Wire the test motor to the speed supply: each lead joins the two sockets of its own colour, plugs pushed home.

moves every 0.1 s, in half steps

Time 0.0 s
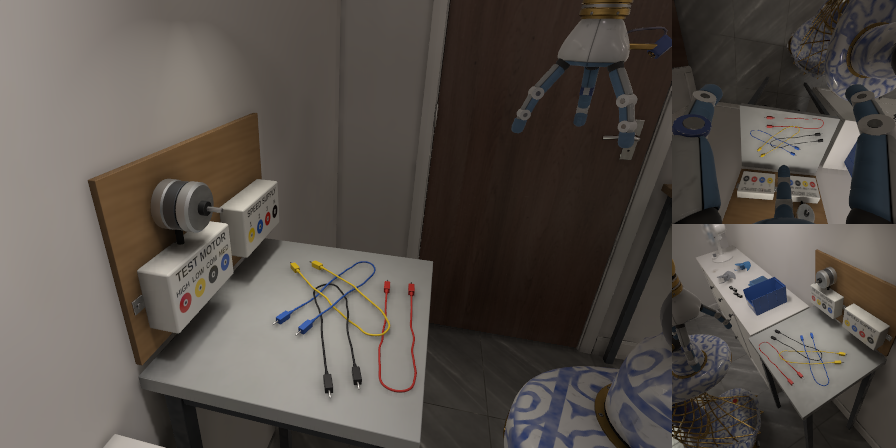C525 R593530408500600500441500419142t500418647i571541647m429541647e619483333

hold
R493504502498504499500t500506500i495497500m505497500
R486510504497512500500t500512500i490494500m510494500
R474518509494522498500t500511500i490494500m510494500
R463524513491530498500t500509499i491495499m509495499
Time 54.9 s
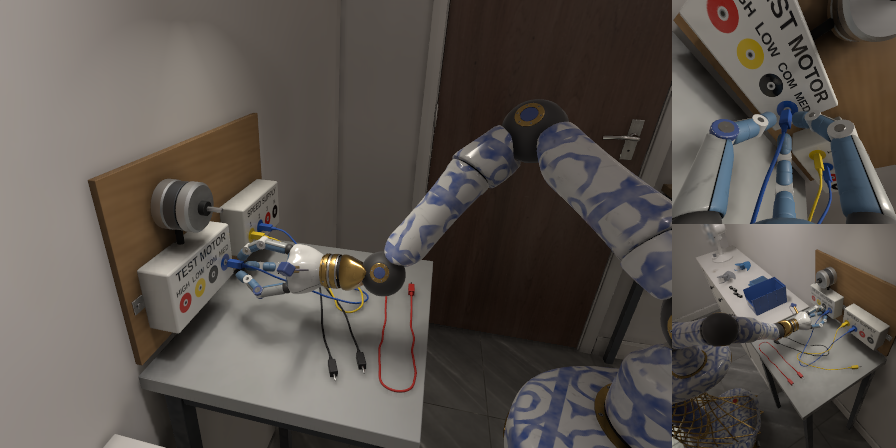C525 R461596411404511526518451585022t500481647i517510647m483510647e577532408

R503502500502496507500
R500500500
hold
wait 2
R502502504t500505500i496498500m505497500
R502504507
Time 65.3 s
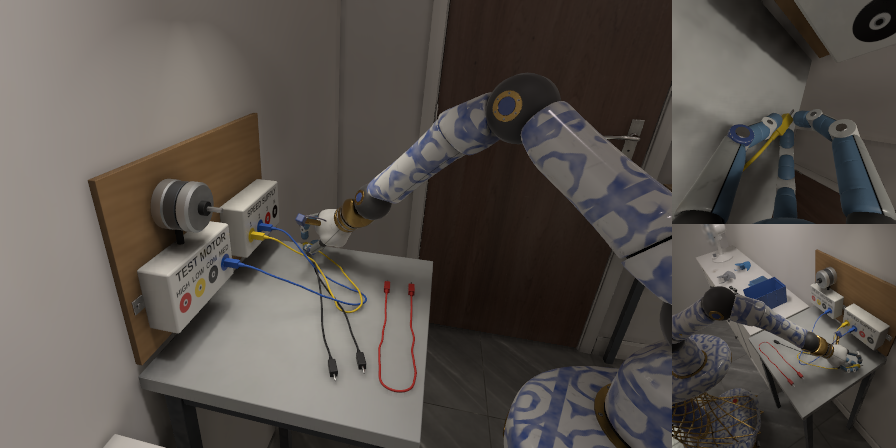C525 R486614471446566552534461585015t500489650i518511647m490510650e566522396

R510422495500494500500
R509408481500490500500
R503408460497486500500
R489428430497486500500
R481456409500486500500
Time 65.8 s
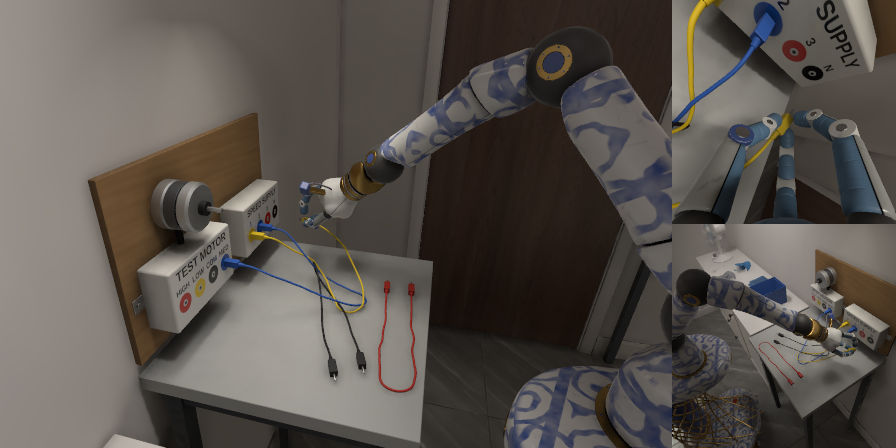C525 R486594461441567546526461589015t500489650i518511647m490510650e573508388

R473478394500486500500
R473488394497486500500
R471492393497484500500
R471494393498484499500
R473494391498486499500
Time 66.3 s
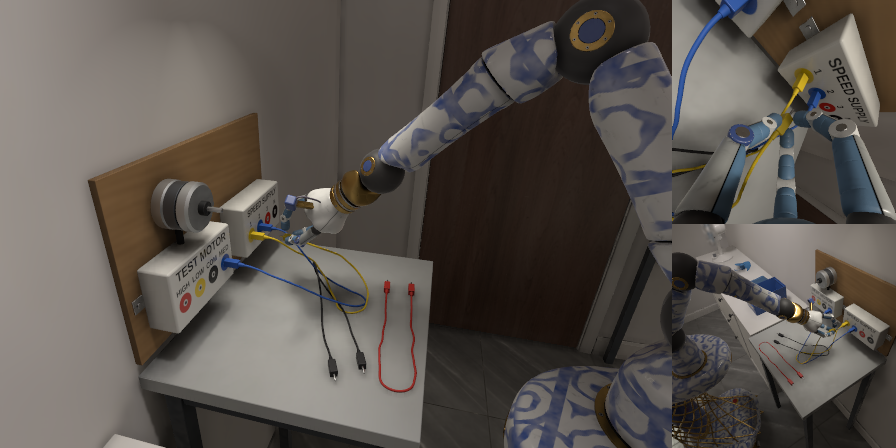C525 R479591432436567538514462591015t500489650i518511647m490510650e574499378

R473492391499486502500
R473492391499486502500
R473492394498486499500
R471492393498486499500
R471494396497486500500
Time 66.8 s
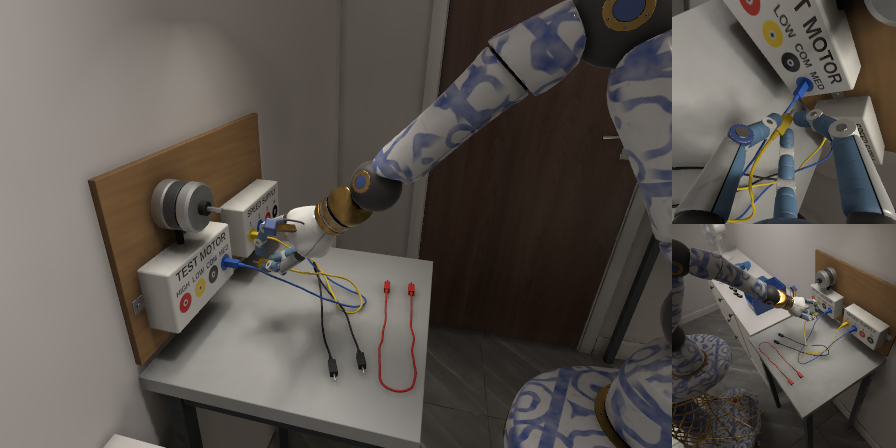C525 R472589407432567530504462593015t500489650i518511647m490510650e572494366

R467498407499486502500
R460502421500488500500
R454508447498490499500
R451512471498492499500
R460514491
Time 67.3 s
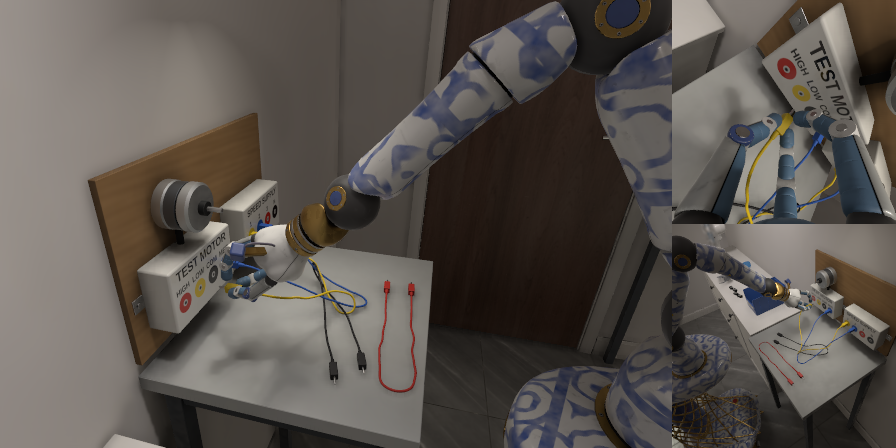C525 R461591389430567523495463593015t500489650i518511647m490510650e565495360

R473510500
R487504502
hold
R500500500
hold
hold
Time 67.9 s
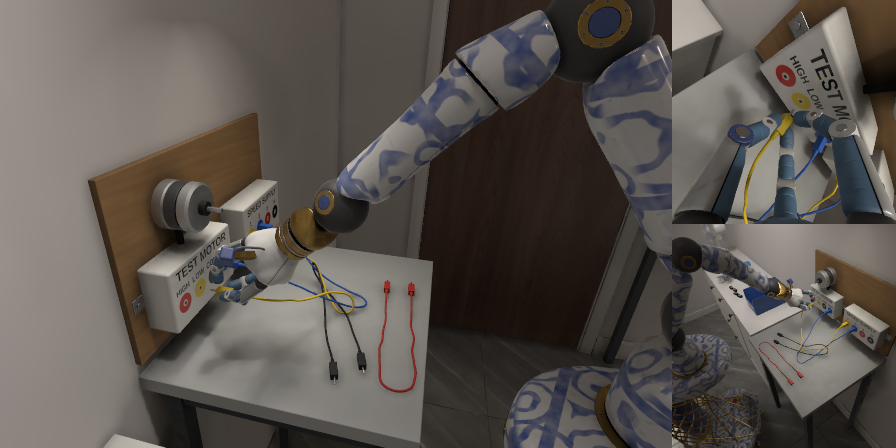C525 R457592389429567522494463593015t500489650i518511647m490510650e561497360

R495500503500500503500
R489498504502502504500
R486498504
R486498501
R490500502
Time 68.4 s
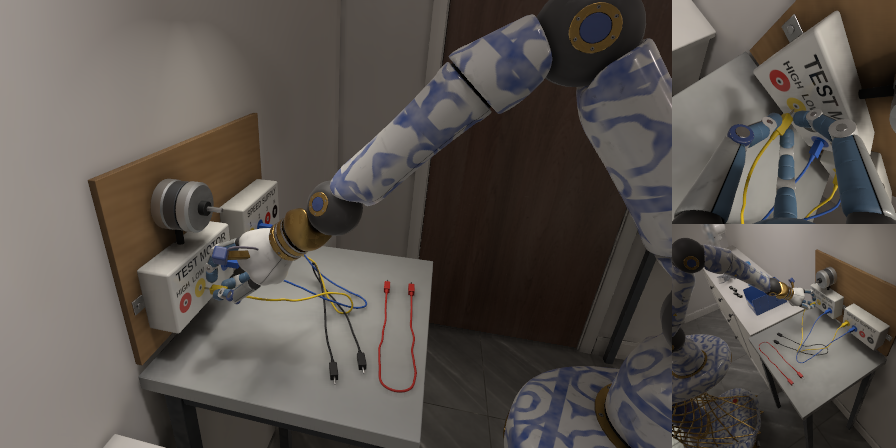C525 R455592390428566523495463593015t500489650i518511647m490510650e560498360

R492500503
R492500503
R493502505
R493506505
R493506505
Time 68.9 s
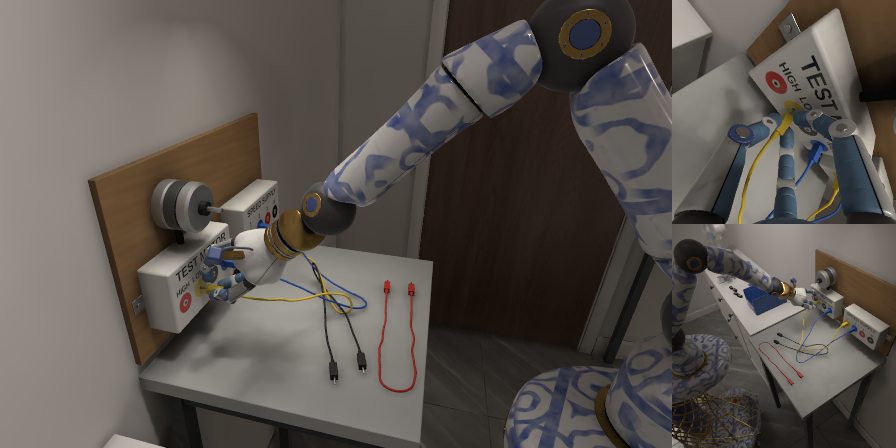C525 R453593391428566523496463593015t500489650i518511647m490510650e558499360

R493502505
R493498502
R490498502
R489498501
R489500504
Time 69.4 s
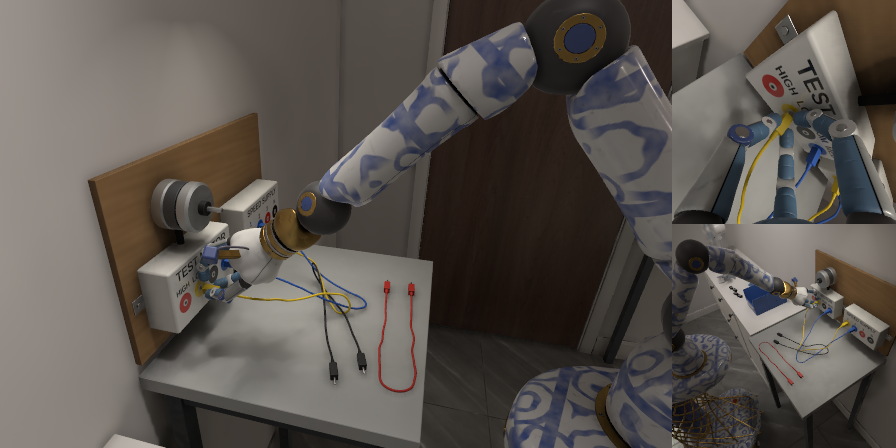C525 R451593391428566523495463593015t500488651i518511647m490510650e557500360

R492500503
hold
R493500502
R493500502502500501500
hold
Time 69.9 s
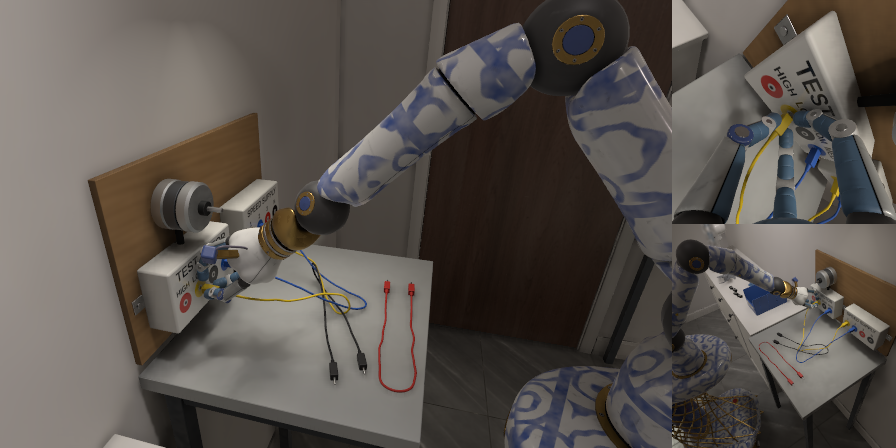C525 R451592391428566523495462593015t500488651i518511647m490509650e556500360

hold
R497500500t500507497m508491495
R500500500t500502499m503497499
R502504501502500507500t500499500m499500500
R504506501504498514500t500499500i501501500m499500500
R508508499507498522500t500499500i502501500m498501500
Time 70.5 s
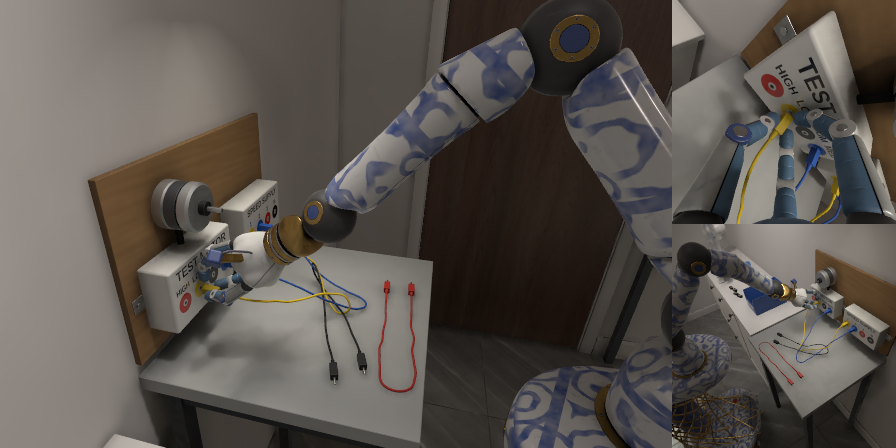C525 R451593391424560524498460592018t500485651i518511647m489510650e558501364

R513506498511496530500t500498499i503502500m498501499
R514506496511496536500t500495498i506503500m494502498
R513508498510496540500t500491497i508504500m493502498
R511510496510496540500t500495497i505503500m495500498
R510512498511494539500t500499498i501501500m498499499
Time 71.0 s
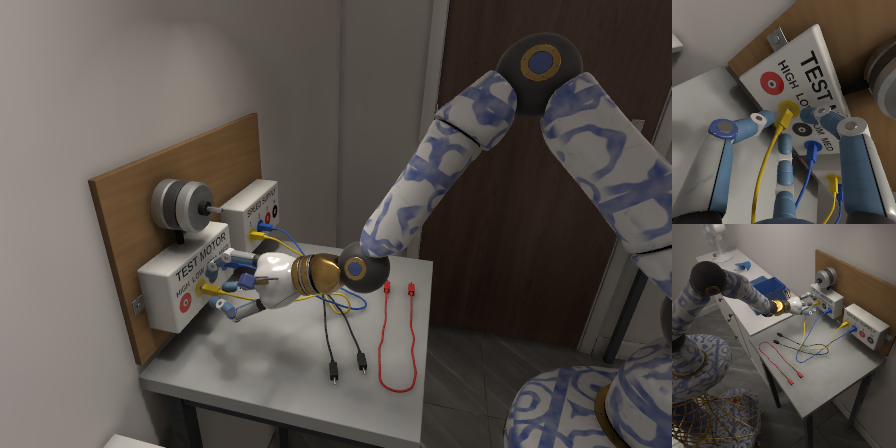C525 R454594391409531527509452587032t500478648i526515647m482511648e561510381

R510512498510494535500t500502499i498499500m500498499e488564556
R507512498506496532500i496498500m501499499
R507510498505498525500i496498500
R504508498506498518500t500501500i496497500
Ri496497500
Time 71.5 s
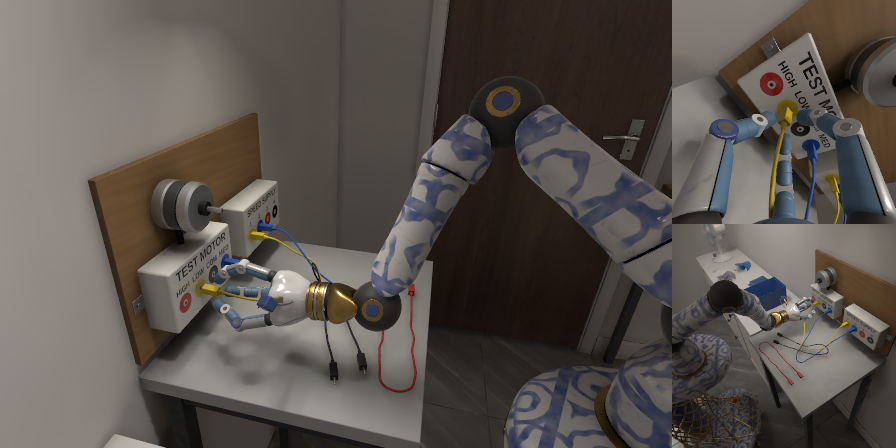C525 R455596390404509525518450585026t500480647i521512647m483510647e558523391

Ri496497500
Ri496498500
hold
hold
R502500501t500504500i497499500m502498500
Rt500506500i495497500m504497500
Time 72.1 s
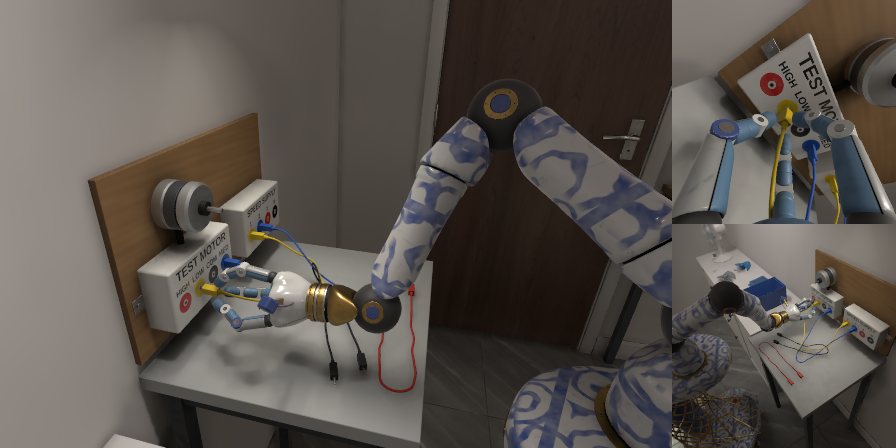C525 R455596390403508525518450585022t500482647i516510647m484510647e557524392

Rt500506500
Rt500506500i495497500m504498500
R500500500t500506500i495497500m505498500
Rt500506500i495497500m504498500
R497498503t500506500i495497500m505497500
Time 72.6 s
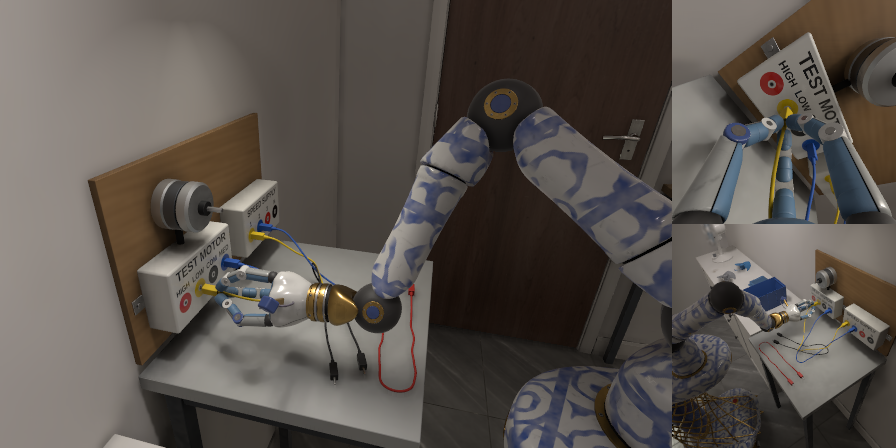C525 R455596391404508525518450585005t500491647i509505647m490506647e557524392

R495496503t500501499i495497499m501499499
R489496504t500505497i495497497m505497497
R480498504t500511494i488493492m513492492
R478500504t500517491i482490487m519489488
R473500506t500518491i481488487m521488487
